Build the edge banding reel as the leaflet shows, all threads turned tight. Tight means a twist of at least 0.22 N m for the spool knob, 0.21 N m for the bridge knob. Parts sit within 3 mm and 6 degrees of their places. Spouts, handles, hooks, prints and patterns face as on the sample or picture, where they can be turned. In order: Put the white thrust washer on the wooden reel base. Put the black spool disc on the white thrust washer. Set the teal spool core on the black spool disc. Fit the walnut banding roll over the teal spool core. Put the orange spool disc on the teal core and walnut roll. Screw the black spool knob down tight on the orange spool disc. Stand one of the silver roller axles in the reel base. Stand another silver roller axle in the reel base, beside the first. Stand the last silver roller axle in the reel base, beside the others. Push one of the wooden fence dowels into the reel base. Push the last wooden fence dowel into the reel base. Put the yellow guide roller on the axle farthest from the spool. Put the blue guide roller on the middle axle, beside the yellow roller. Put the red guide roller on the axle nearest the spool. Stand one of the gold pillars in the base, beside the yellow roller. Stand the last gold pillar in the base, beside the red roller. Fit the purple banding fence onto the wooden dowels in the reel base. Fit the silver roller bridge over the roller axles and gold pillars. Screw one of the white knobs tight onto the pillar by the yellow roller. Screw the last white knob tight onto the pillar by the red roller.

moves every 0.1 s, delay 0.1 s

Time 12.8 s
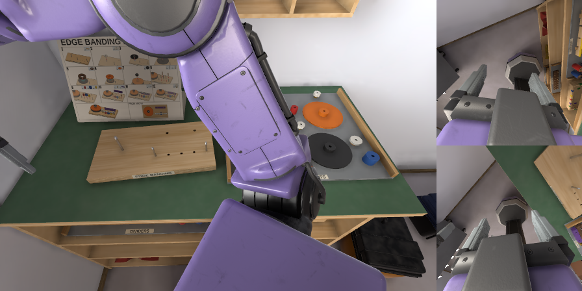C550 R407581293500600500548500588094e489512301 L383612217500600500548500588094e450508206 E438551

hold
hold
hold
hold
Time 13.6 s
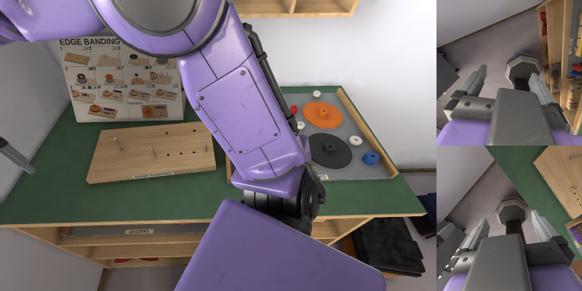C550 R407581293500600500548500588094e490512301 L383612217500600500548500588094e450508205 E438551

R501500502 L501500502 B500500448
L501499503 B500500444
R501500502 B500500450
B500500464
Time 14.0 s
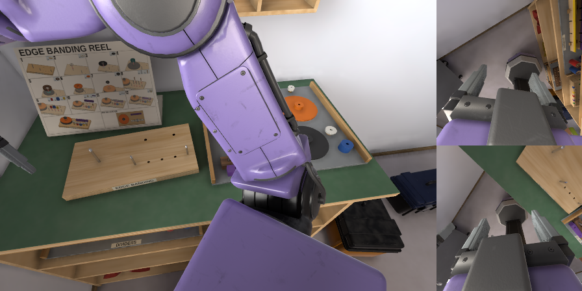C550 R407581293500600500548500588094e490511300 L383612217500600500548500588094e450508205 E438551

B500500484
R499500497 L499501497
hold
hold
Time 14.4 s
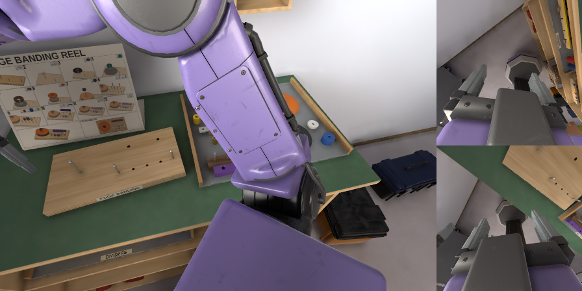C550 R407581293500600500548500588094e490511301 L383612217500600500548500588094e450508205 E438551

hold
L501499501
hold
hold
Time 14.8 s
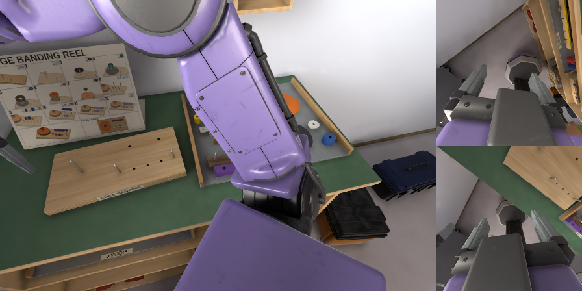C550 R407581292500600500548500588094e490512301 L383612217500600500548500588094e450508205 E438551

hold
hold
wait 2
R504502510500501500461
R509504522500502500500
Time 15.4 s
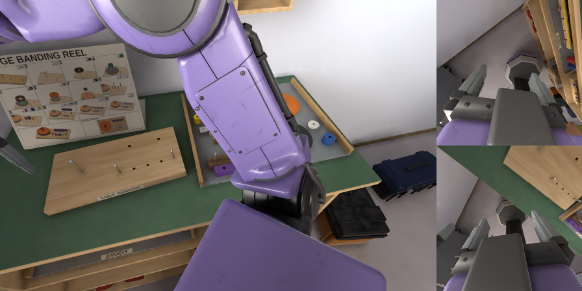C550 R407581293500600500548500588092e490512301 L383612217500600500548500588094e450508205 E438551

R516507540500504500500
R522510553500505500500
R525511562500506500500
R527512565500507500500
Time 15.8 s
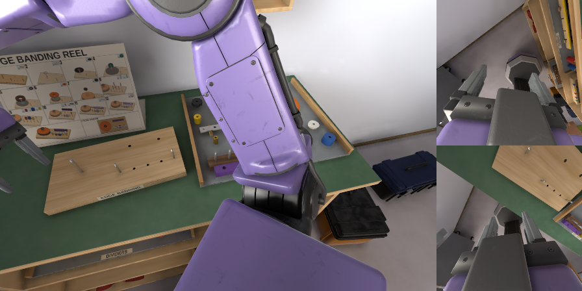C550 R413584306500600500552500586055e494510305 L383612217500600500548500588094e450508205 E438551

R528513566500507500500e523501531
R529513565500507500500e523503531
R531513564500506500500e523504529
R533513564500506500500e523505527
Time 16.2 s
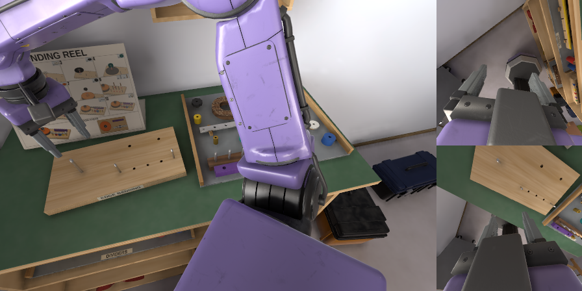C550 R422588327499600499558501581055e501511315 L383612217500600500548500588094e450508205 E438551

R535514562501506499500e524506525
R537514561501507499500
R539514559501507499500
R542515557500507500500
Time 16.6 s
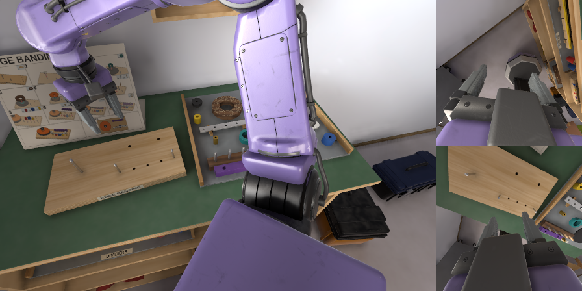C550 R434592347500600500564500577055e510512324 L383612217500600500548500588094e450508205 E438551

R545515555500507500500
R548515553501506500500e532509519
R551515550501506500500e533510517
R554516546501506499500e531508512
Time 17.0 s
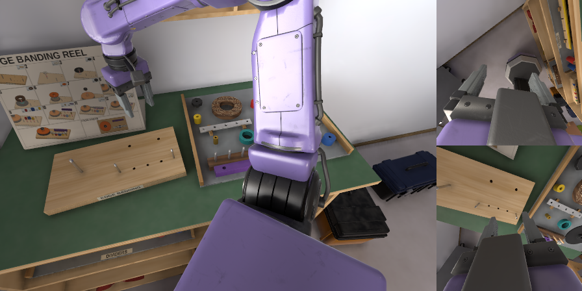C550 R448597365499600500569501572055e519515330 L383612217500600500548500588094e450508205 E438551

R556516542500507499500e515495494
R558516539500507499500e500486480
R561515536501507500500e491483475
R563514533501507500500e491487479
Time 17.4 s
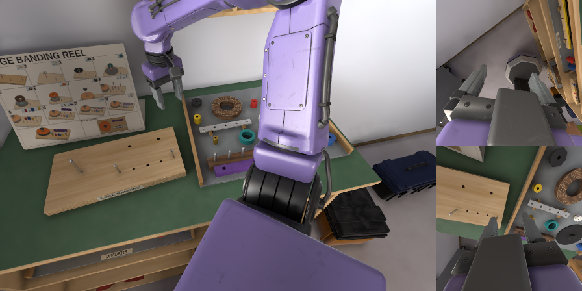C550 R467603379500600499575501567055e526515331 L383612217500600500548500588094e450508205 E438551

R565514530501507500500e494491486
R567515528501506500500e498495492
R567515525501506499500e501498497
R568515522500506499500e503501501
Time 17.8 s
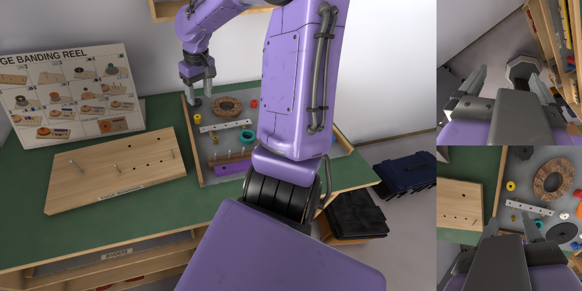C550 R488608389499600500579501561055e524512325 L383612217500600500548500588094e450508205 E438551

R568515518500507499500e505502503
R569516516500507499500e504503505
R570516513500507499500e499503506
R571515510500507500500e495504507
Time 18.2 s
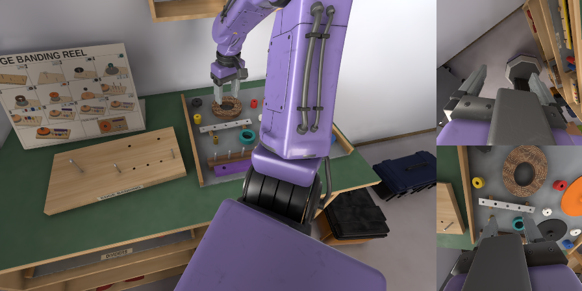C550 R511613395500600499584501555055e526512326 L383612217500600500548500588094e450508205 E438551

R571514507501506500500e493506509
R571514504501506499500e494508511
R571514501501506499500e494510514
R572514498500507499500e496512517
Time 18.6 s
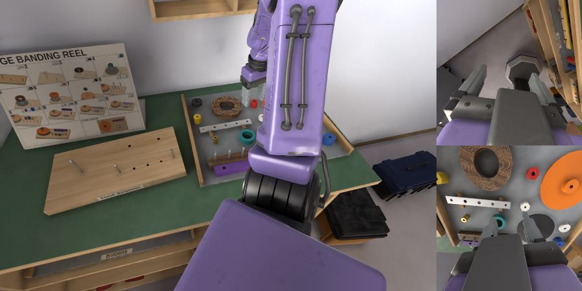C550 R534618397499600500587501549055e525514329 L383612217500600500548500588094e450508205 E438551

R572513495500507499500e498514519
R572513493500507499500e500516521
R571513491500506499500e502520523
R571513490501506499500e505524525
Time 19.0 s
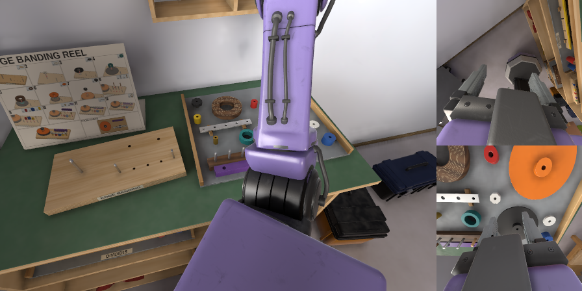C550 R558623395499600499591501541055e524518335 L383612217500600500548500588094e450508205 E438551

R571513490501506500500e511526525
R570514491501507500500e517528525
R562518492500507499500e523528522
R552521493500506499500e522528520
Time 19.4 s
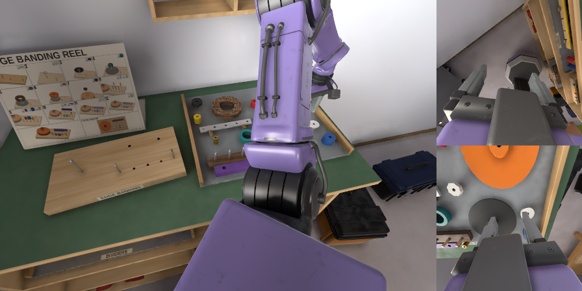C550 R581627392499600500594501535055e528526343 L383612217500600500548500588094e450508205 E438551

R534522495500505499500e515524516
R519519497500504499500e507518512
R507513499e502511507
Re500505504
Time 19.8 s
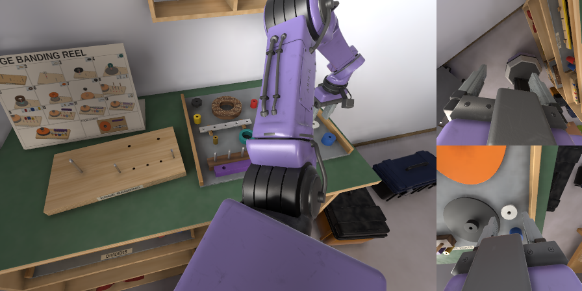C550 R592634390500600500596500529055e534534349 L383612217500600500548500588094e450508205 E438551

hold
hold
hold
hold
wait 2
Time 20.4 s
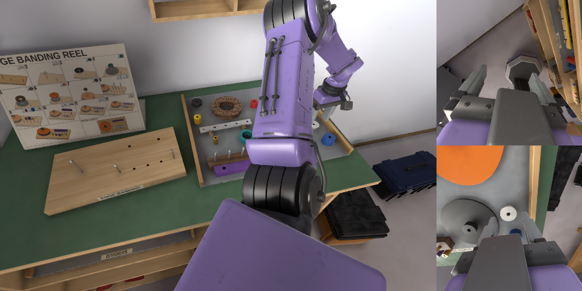C550 R592636390500600500596500529055e534536350 L383612217500600500548500588094e450508205 E438551

hold
R499507500
R498515501
R498519500
R499518500
hold
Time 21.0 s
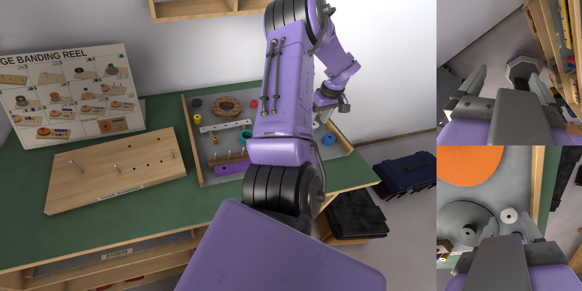C550 R592639390500600500596500529055e535537351 L383612217500600500548500588094e450508205 E438551

R500506500
hold
R500500500500501500460
R500500500500501500460
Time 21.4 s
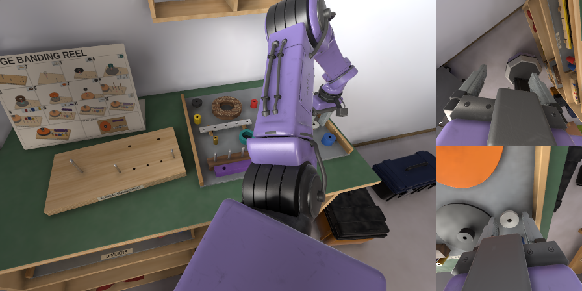C550 R592642390500600500596500529055e535539351 L383612217500600500548500588094e450508205 E438551

R500500500500500500460
hold
hold
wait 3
R499490500
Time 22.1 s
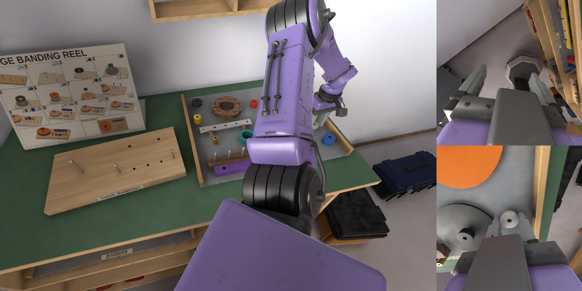C550 R592642390500600500596500529039e535539351 L383612217500600500548500588094e450508205 E438551

R496481499
R484474495
R469474491
R452479487e461474483
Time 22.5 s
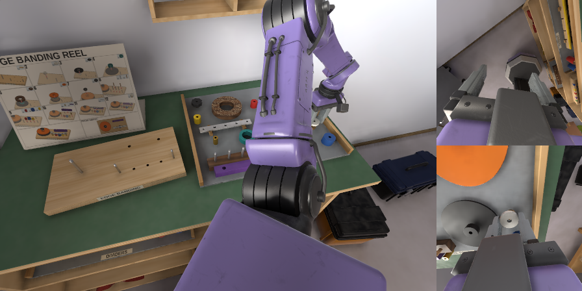C550 R589637390500600500596500529039e533536350 L383612217500600500548500588094e450508205 E438551

R440485484e454475480
R433490482e451477477
R431492481e452479474
R430493480e453481471
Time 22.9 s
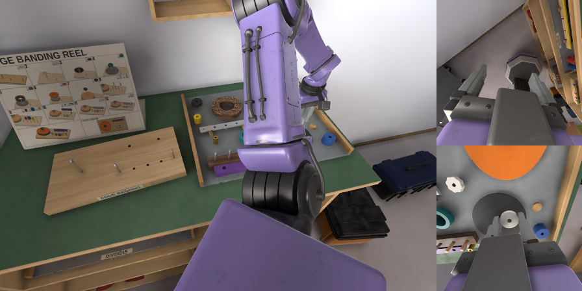C550 R570631385501600500596499529039e519527344 L383612217500600500548500588094e450508205 E438551

R430494480e454483468
R430494480e455486466
R430494480e457488463
R430494480e459490460
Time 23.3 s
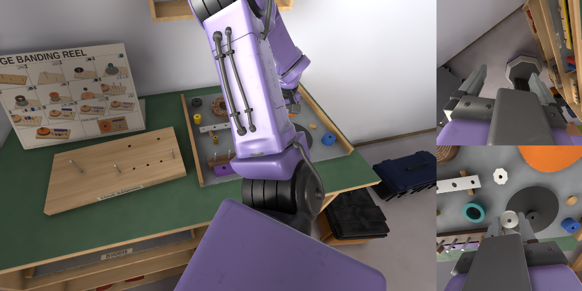C550 R547629379501600500596499529039e504521334 L383612217500600500548500588094e450508205 E438551

R429494480e462493458
R430493480e464495456
R430493480500500501500e467497455
R430493480e470499454
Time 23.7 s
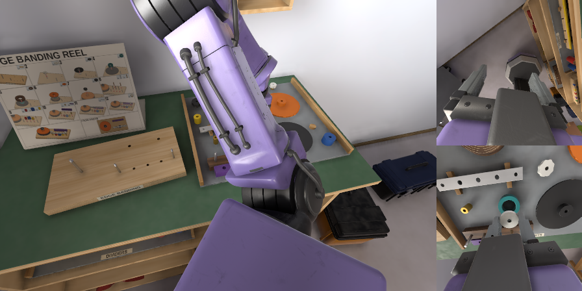C550 R524627373501600500596499529039e490519321 L383612217500600500548500588094e450508205 E438551

R430494480e474501455
R429494480
R429494481e490497461
R429493481e502492468
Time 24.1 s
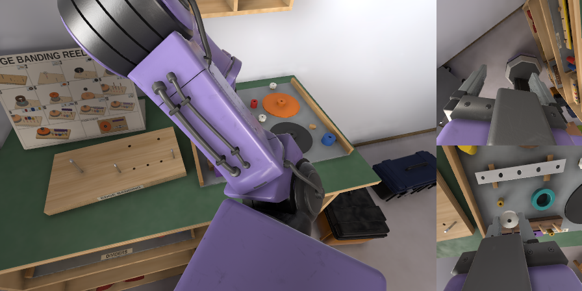C550 R502625367501600501596499528039e480519305 L383612217500600500548500588094e450508205 E438551

R429493481e511488476
R430493481e514488483
R429492481e514489490
R429492481e512491497
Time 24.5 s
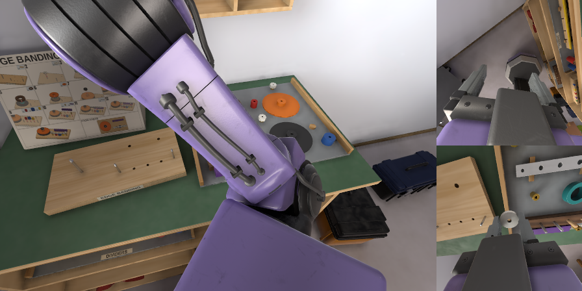C550 R479623361501600500596499529039e481516296 L383612217500600500548500588094e450508205 E438551

R428492481e508494501
R428493481e503499504
R428492481e497503505
R428492481e494506507
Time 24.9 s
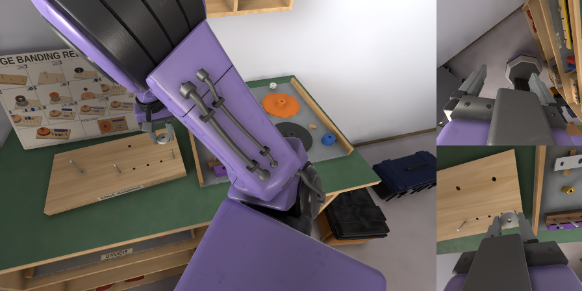C550 R456621355501600500596499529039e484514295 L383612217500600500548500588094e450508205 E438551

R429492480e491508510
R429493480e488511512
R429493481e485513515
R430493481e480518512
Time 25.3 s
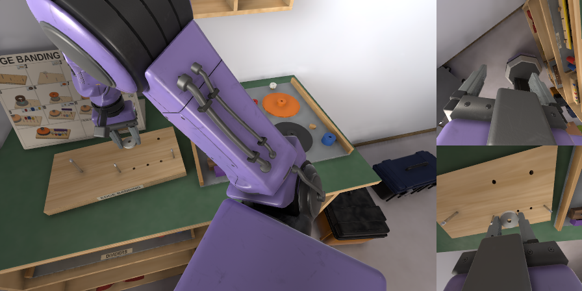C550 R433618349501600500596499529039e481517297 L383612217500600500548500588094e450508205 E438551

R430493481e478522513
R430494481e476526513
R432496482
R440501484
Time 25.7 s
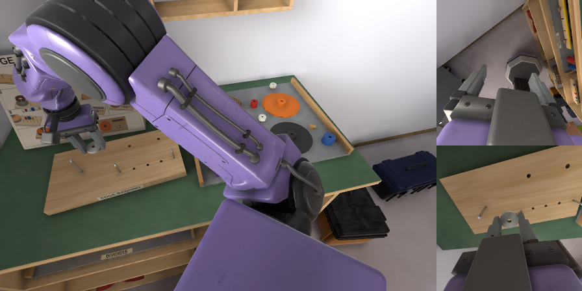C550 R410616344501600500596499529039e474523301 L383612217500600500548500588094e450508205 E438551

R452507487
R468512491
R483514495
R493511498
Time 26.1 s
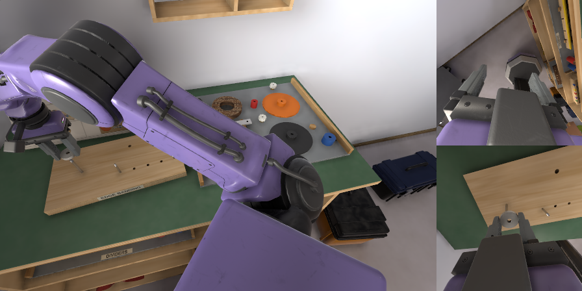C550 R395618340501600500596499528039e466534304 L383612217500600500548500588094e450508205 E438551

hold
hold
hold
hold
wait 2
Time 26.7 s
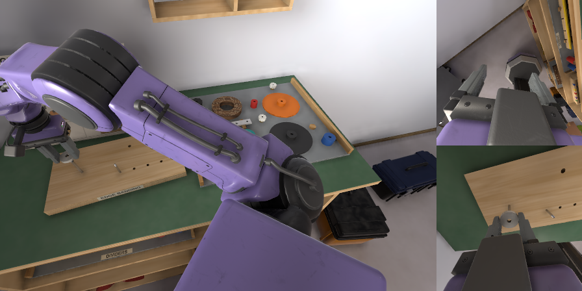C550 R394620339500600500596500529039e464536304 L383612217500600500548500588094e450508205 E438551

hold
R501500500
R501501499
R501503499
R501505499
R500506499
R500507499
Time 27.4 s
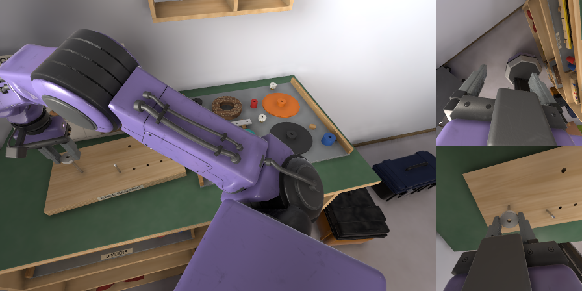C550 R394621339500600500596500529039e464536304 L383612217500600500548500588094e450508205 E438551

R500507500
R500507500
R500507500
R500507500
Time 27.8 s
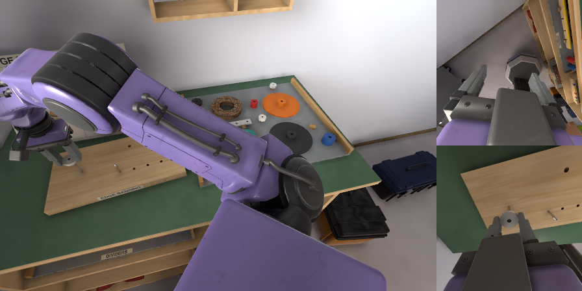C550 R394624339500600500596500529039e464537304 L383612217500600500548500588094e450508205 E438551

R500507500
R500507500
R501507500
R501507500
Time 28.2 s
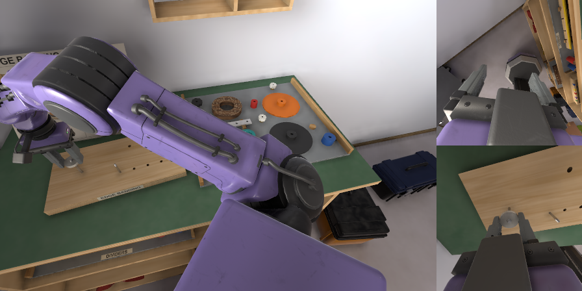C550 R394626339500600500596500529039e463538304 L383612217500600500548500588094e450508205 E438551

R501507500
R500507500
R500507500
R500507500
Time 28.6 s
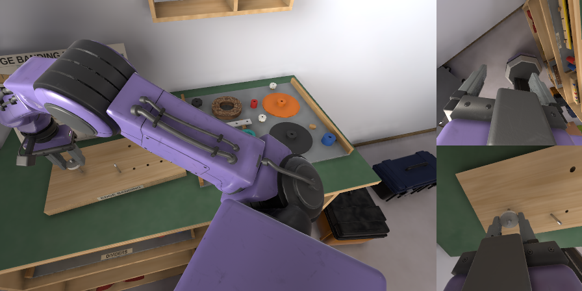C550 R394629339500600500596500529039e463539305 L383612217500600500548500588094e450508205 E438551

R500507500
R500507500
R500507500
R500507500
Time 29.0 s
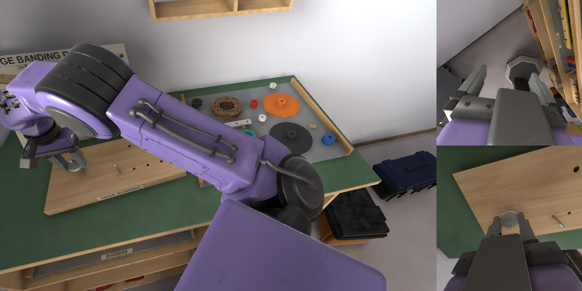C550 R394631339500600500596500529039e462540305 L383612217500600500548500588094e450508205 E438551

R500507500
R500507500
R500507500
R500507500
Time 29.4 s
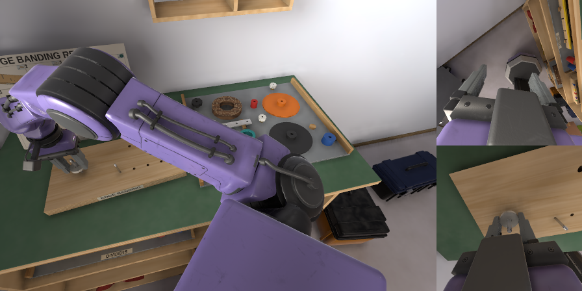C550 R394633339500600500596500529039e461541305 L383612217500600500548500588094e450508205 E438551

R500507500
R500507500
R500507500
R500507500
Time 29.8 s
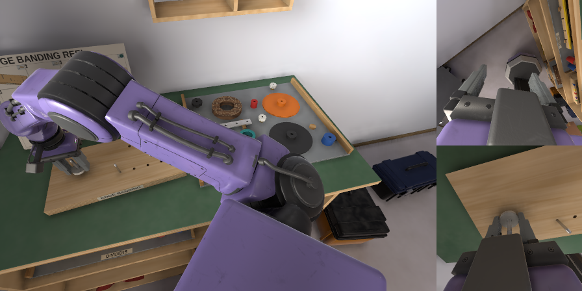C550 R394636339500600500596500529039e461543305 L383612217500600500548500588094e450508205 E438551

R500507500
R500507500
R500507500
R500507500
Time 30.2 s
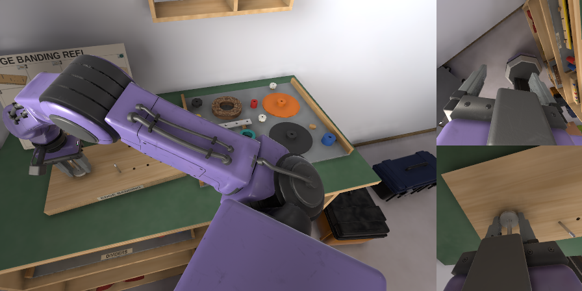C550 R394638339500600500596500529039e460544306 L383612217500600500548500588094e450508205 E438551

R500506500
hold
hold
hold
R501502500500500500510
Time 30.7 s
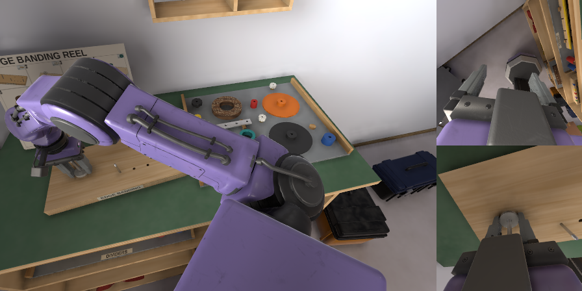C550 R394640339500600500596500529039e460545306 L383612217500600500548500588094e450508205 E438551

hold
R500501500
hold
hold
R500489500
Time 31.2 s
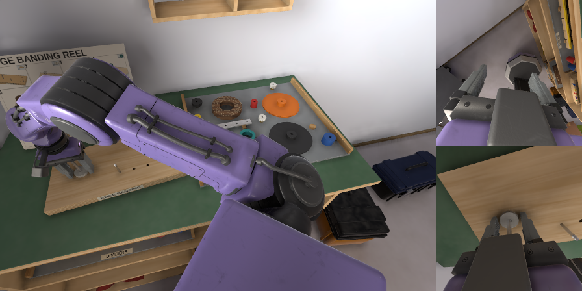C550 R394640339500600500596500529049e460545306 L383612217500600500548500588094e450508205 E438551

R500477500
R500460500
R501451500
R505451500
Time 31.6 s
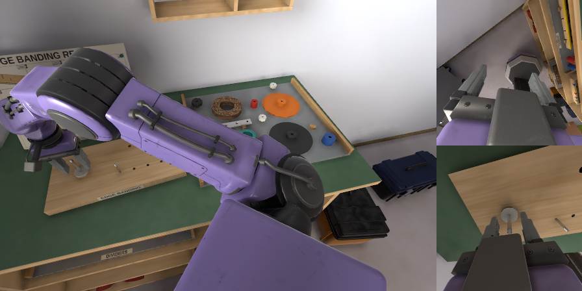C550 R394632339500600500596500529049e461542305 L383612217500600500548500588094e450508205 E438551

R511458502
R527470506
R544482510499500500503
R559492513
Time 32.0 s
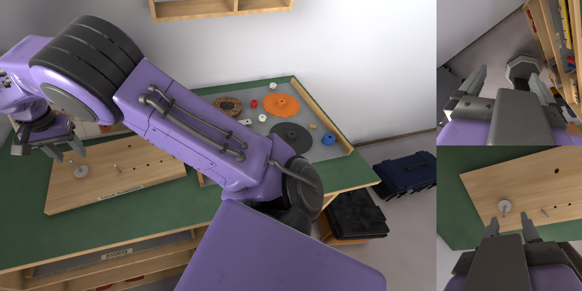C550 R399619340500600501596500529049e467533304 L383612217500600500548500588094e450508205 E438551

R567499515e533465495
R571503516
R572504516
R572505516
